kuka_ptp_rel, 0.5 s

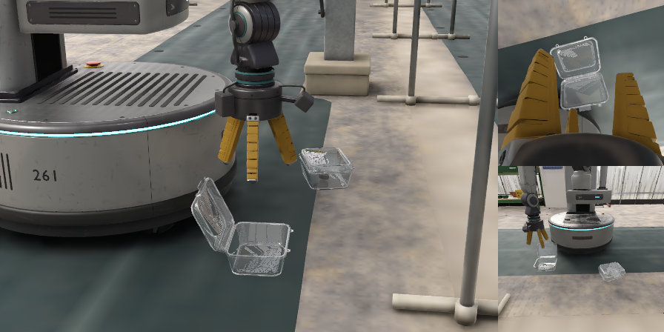R joints 40 74 99 8 136, 369 -262 176, 0 0 -100, 6 -100 0, 96. Torso joints 18. Camera 530 -1353 575, -15 93 -34, 99 15 -1

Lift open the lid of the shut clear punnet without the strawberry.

PTP_REL {A1 -0.16, A2 -2.04, A3 1.33, A4 0.46, A5 -0.13}
GRIP(95.7)
